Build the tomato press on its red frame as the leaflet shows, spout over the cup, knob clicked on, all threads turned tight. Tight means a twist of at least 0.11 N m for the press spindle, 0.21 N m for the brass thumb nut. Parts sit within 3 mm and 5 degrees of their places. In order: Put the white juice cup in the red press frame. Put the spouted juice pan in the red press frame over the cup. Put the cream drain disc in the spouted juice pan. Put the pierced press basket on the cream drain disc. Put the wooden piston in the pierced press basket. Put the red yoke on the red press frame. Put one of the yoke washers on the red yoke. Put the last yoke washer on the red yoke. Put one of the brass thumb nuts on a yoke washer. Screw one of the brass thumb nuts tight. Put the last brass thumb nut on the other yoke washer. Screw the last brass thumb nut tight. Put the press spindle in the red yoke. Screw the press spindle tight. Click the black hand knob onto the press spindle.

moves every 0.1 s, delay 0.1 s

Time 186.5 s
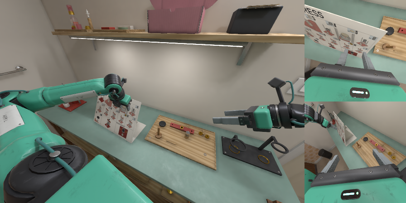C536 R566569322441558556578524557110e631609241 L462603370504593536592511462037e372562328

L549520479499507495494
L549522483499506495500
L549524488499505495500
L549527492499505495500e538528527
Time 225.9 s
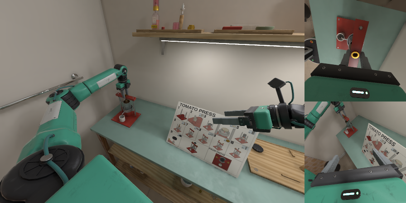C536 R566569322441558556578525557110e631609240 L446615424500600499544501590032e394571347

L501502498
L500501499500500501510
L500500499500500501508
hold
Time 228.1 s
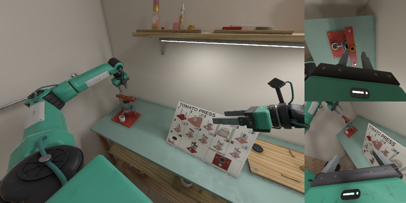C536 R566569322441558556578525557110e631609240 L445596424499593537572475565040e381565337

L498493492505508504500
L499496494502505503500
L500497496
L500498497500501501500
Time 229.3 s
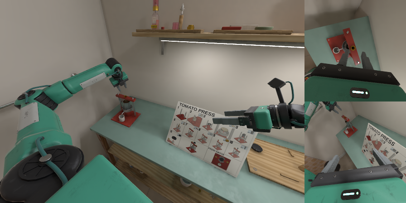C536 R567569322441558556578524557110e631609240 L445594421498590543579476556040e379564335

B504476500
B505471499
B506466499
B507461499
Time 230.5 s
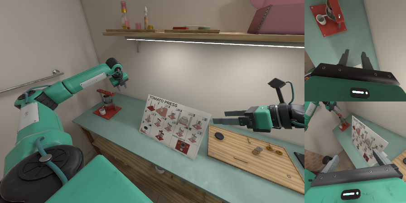C536 R566570322441558556578525557110e631609240 L444594421498590543580476556040e379564335

B512430499
B512428499
B513426499
B513425499
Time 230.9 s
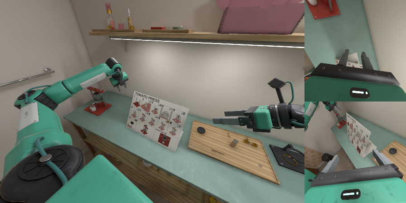C536 R566569322441558556578524557110e631609240 L444594421498590543580476556040e379564335

B513424498
B513424498
B513424499
B513425499
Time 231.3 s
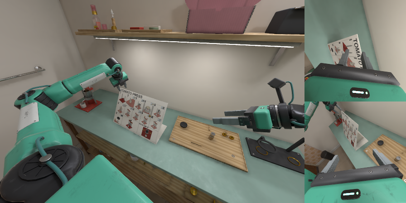C536 R566569322441558556578525557110e630609240 L444594421498590543580476556040e378564335

B513426499
B512428499
B512429499
B512431499
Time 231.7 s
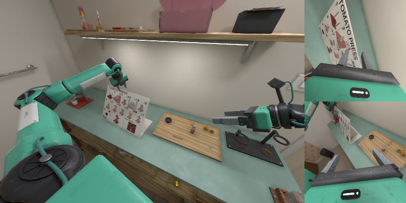C536 R566569322441558556578525557110e630609241 L444594421498590543580476556040e378564335

B512433499
B511436499
B510440499
B510443499
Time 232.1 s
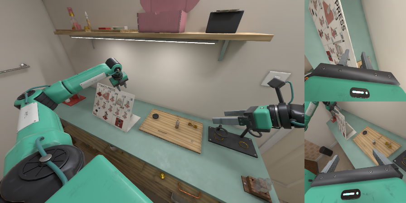C536 R566570322441558556578525557110e630609241 L444594421498590543580476556040e378564335

B509447499
B508451499
B508455499
B507460500
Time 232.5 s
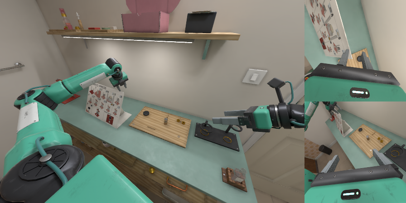C536 R566569322441558556578525557110e630609241 L444594421498590543580476556040e378564335

B506465500
B505470499
B505474499
B504480500
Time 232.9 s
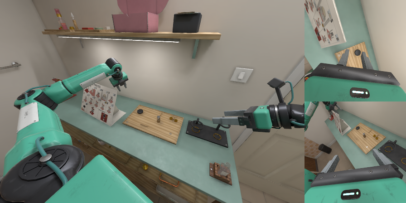C536 R566569322441558556578525557110e630609241 L444594421498590543580476556040e378564335

B502485500
B501491500
hold
hold
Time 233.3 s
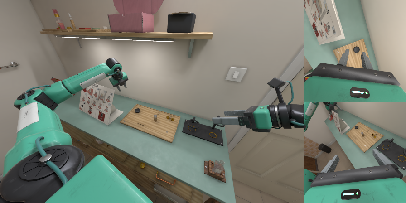C536 R566569322441558556578525557110e630609241 L444593421498590543580476556040e378564335

hold
hold
hold
L501499495500502501500
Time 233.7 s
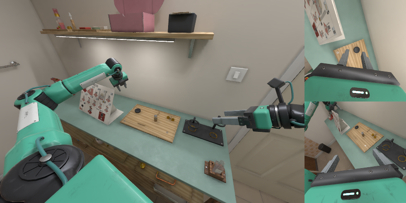C536 R566569322441558556578525557110e631609240 L444594421498590543580476556040e379564335

L499501493500505503500
L498505489499510505500
L498509486499514506500
L499513485499516507500
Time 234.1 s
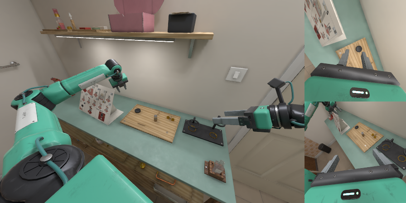C536 R566569322441558556578525557110e631609240 L444596417498591542588482545040e376563333

L498516486499517508500
L499518488497517508500
L498518490496517508497
L499519491496517507497
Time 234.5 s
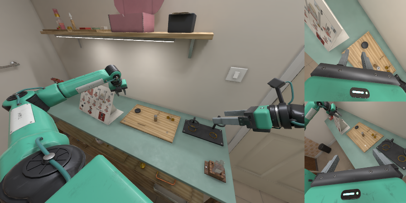C536 R566569322441558556578524557110e631609241 L443604413497592539597494522038e374563330

L498519491495517507497
L498519491494517506500
L498519491494517506497
L498519492494517505500
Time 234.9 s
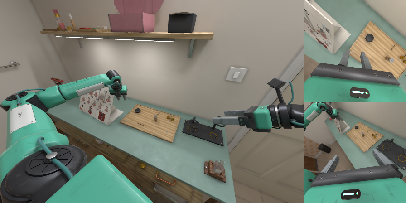C536 R566569322441558556578524557110e631609240 L442613410498595532600504497032e373563329

L499519492493517505500
L499519493493517505500
L499519493493518504495
L500519493493518503500
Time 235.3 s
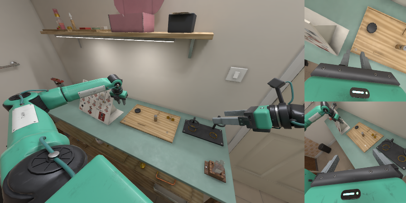C536 R566569322441558556578525557110e631609240 L441622407498597523595509471027e374564330

L500519493493517503500
L501518494493517503500
L501518495493518502497
L501519495493518502500
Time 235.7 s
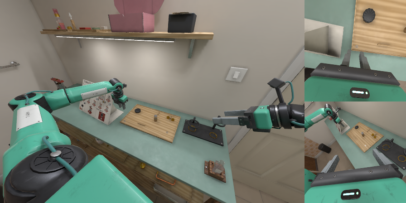C536 R566569322441558556578524557110e631609240 L441630405499599513584508446024e376566332

L500519494494518502500
L500519495495518501500
L500519495495518501500
L501519496496519500500
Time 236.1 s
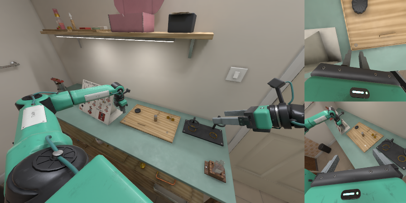C536 R566569322441558556578524557110e631609240 L441639403499600504567504426024e378569334

L501520496497519500500
L500520497497518500500
L500519498498517500500
L501519498499513500500
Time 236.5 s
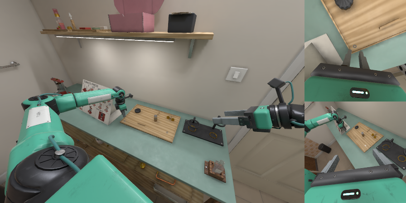C536 R566569322441558556578524557110e631609240 L442648403500600500544500410024e380571335

L500519498500507500500
L500514498
L500507498
L501502499
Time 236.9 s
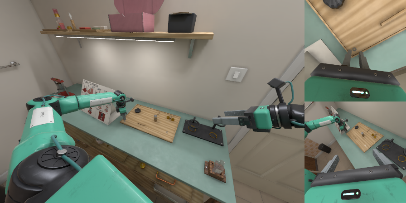C536 R566569322441558556578524557110e631609240 L442654402500600500539500408024e380573336

hold
hold
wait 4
L500502499
L500507500e504500504
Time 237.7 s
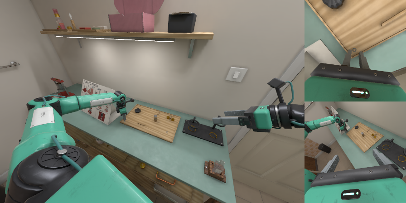C536 R566569322441558556578524557110e631609240 L442655402500600500539500408024e381573336

L500513500
L500516501501501501500
L500514500
L500509499500500500500
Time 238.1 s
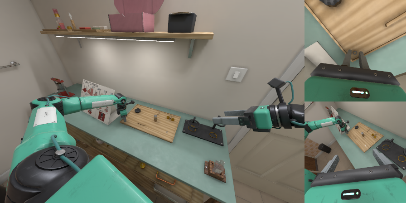C536 R566569322441558556578525557110e631609240 L442661403499600500538500407024e382574338

L500504499
L500502499
hold
hold
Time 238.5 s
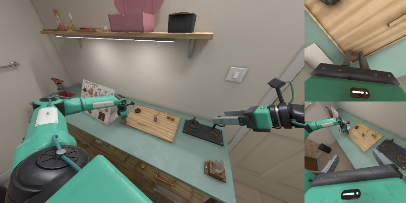C536 R566569322441558556578524557110e631609241 L442663403500600500538500408024e383575338

L500500499500500500488
hold
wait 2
L501499499501500500496
L501496499
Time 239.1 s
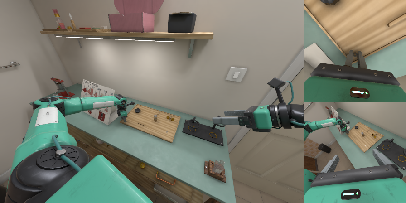C536 R566569322441558556578525557110e630609241 L442663403500600500538500408015e383575338

L500491498
L500485498
L500479499
L500473499500498500500
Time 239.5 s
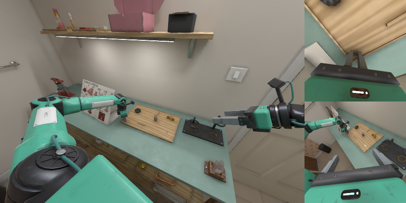C536 R566569322441558556578524557110e631609240 L442659403500600501538501408015e381573337

L499468498500496500500
L497458499503492500500
L494449500508488500500
L491448501511487500500
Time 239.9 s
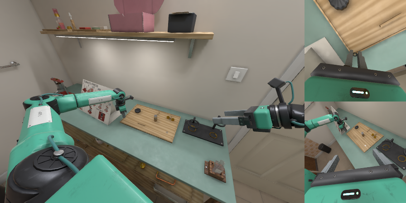C536 R566569322441558556578525557110e631609240 L441644403500600504546504411015e377568333

L490451501513487500500
L488454503514488500500
L485456504515488500500
L481455504515488500500
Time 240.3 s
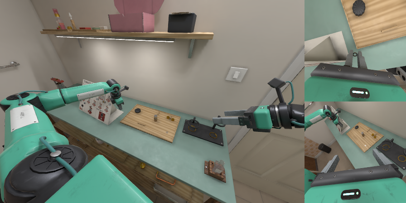C536 R566569322441558556578525557110e631609241 L436624405497597523562520424015e370561325

L477454505514488499500
L472456510511487499500
L470461514507487498500
L475473518504489498500
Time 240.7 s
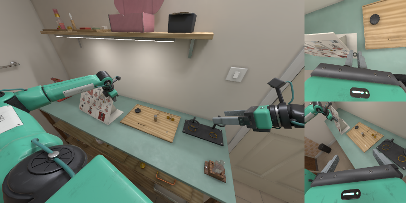C536 R566569322441558556578524557110e631609241 L425605409493592539575531441015e366557318

L483484518503492498500
L491494513502495499500
L496497507
L499498502
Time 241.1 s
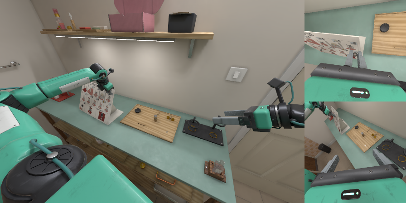C536 R566569322441558556578525557110e631609240 L419600415491591541581531450015e366557319

hold
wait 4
L501499498
hold
hold
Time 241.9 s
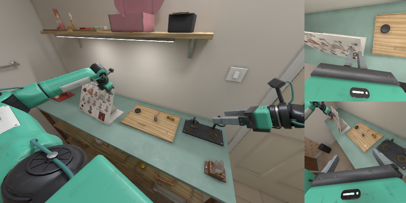C536 R566569322441558556578524557110e631609241 L419600416491591542581531450015e366557319

hold
B500501500
B499504500
L500499499 B498510500
B497515500
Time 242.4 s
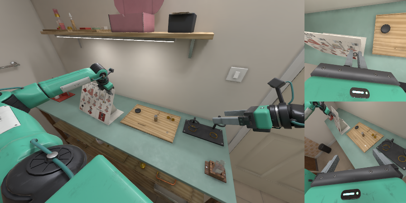C536 R566569322441558556578525557110e630609241 L419600416491590542581531450015e366557320

B496521500
B495526500
B494531500
B493535500
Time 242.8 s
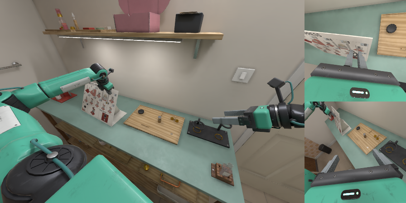C536 R566569322441558556578525557110e630609241 L419600416491591541581531450015e366557319

B492540500
B491544500
B490548500
B489553500
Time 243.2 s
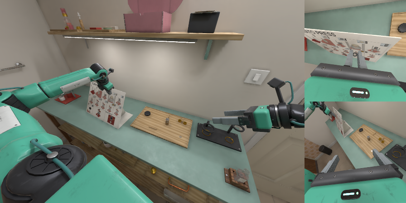C536 R566569322441558556578525557110e630609241 L419600416491591541581531450015e366557319

B489557500
B488560501
B487563501
B487566500
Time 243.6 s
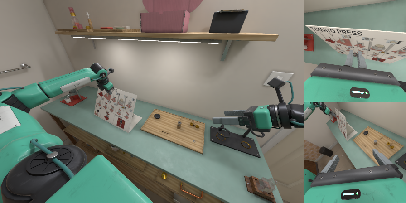C536 R566569322441558556578525557110e630609241 L419600416491591541581531450015e366557319

B487568500
B486570500
B485572500
B485573500
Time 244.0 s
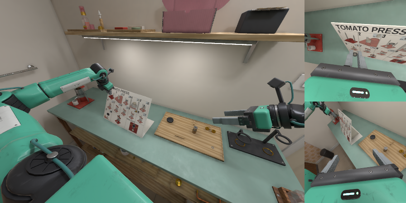C536 R566569322441558556578525557110e630609241 L419600416491591541581531450015e366557319

B485575500
B485575500
B485576500
B485575501
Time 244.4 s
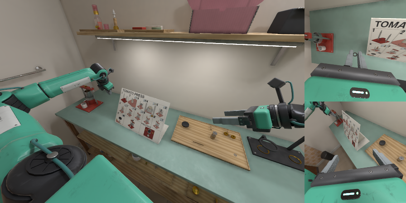C536 R566569322441558556578524557110e631609241 L419600416491591541581531450015e366557319

B485575501
B485574500
B486573500
B486571500
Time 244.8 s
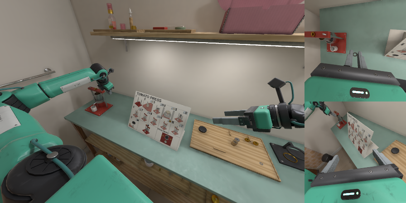C536 R566569322441558556578524557110e631609241 L419600416491591541581531450015e367557319

B486569500
B486567500
B487565501
B488562500
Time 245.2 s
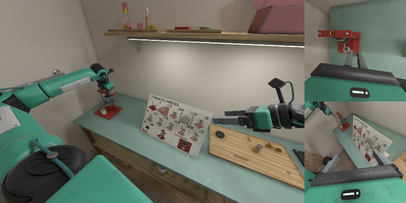C536 R566569322441558556578524557110e631609240 L419600416491591541581531450015e367557319

B489558500
B489554500
B490550500
B490547500
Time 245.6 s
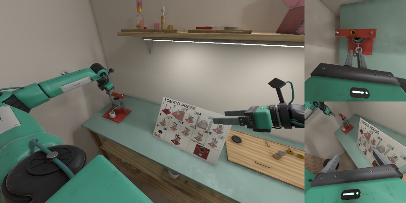C536 R567569322441558556578524557110e631609240 L419600416491591541581531450015e367557319

B491542500
B492538500
B494533500
B495528500
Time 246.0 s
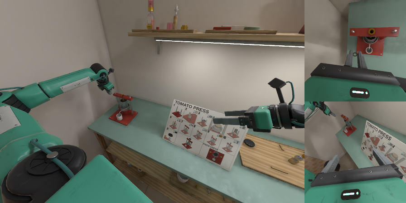C536 R567569322441558556578524557110e631609240 L419600416491591541581531450015e367557319

B496523500
B496518500
B497512500
B499507500
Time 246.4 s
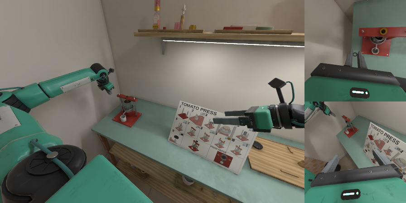C536 R567569322441558556578524557110e631609240 L419600416491591541581531450015e367557319

hold
hold
hold
hold
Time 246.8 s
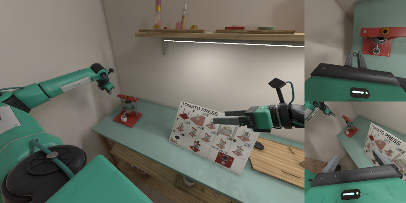C536 R566569322441558556578525557110e630609240 L419600416491591541581531450015e366557319

hold
hold
hold
hold
L501500504499498499500
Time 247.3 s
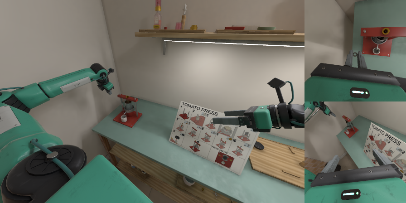C536 R566569322441558556578524557110e631609240 L419600416491591541581531450015e366557319

L503501510497497498500
L508504513492496496500
L513506513488495495500
L516507512485494495500
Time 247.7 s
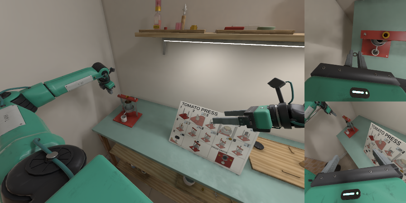C536 R566569322441558556578524557110e631609241 L421602421493594533585523452015e372562328

L516507510484494495500
L514507510484495496500
L512507511485495496500
L513507513488496497500
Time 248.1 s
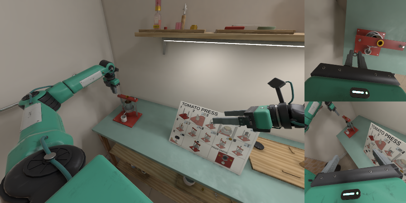C536 R566569322441558556578524557110e631609240 L427605426498599510589506456015e385568341

L512507513492498499500
L509504509
L504501504
L501499501
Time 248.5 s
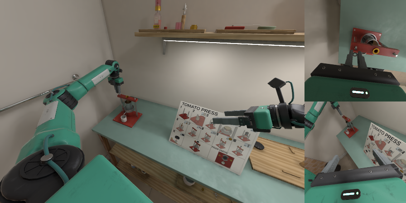C536 R566569322441558556578525557110e630609240 L431608431500600500591500458015e393570347

hold
hold
hold
hold
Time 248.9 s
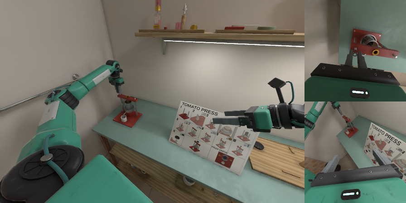C536 R566569322441558556578524557110e631609240 L431608431500600500591500458015e393570347

hold
L500498498
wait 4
L501499500
L502500502
L503501503
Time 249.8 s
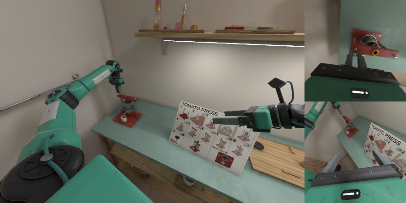C536 R566569322441558556578524557110e631609240 L432609432500600500591500458015e394570348

L503502503
L502502501
L501502500
L500502499
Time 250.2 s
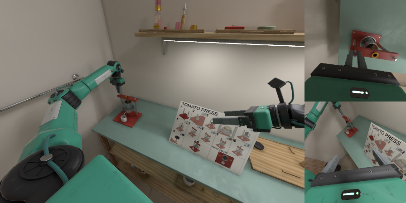C536 R566569322441558556578525557110e631609240 L432610433500600500591500458015e395571348

L500503499
L500503498
L500504498
L500504498
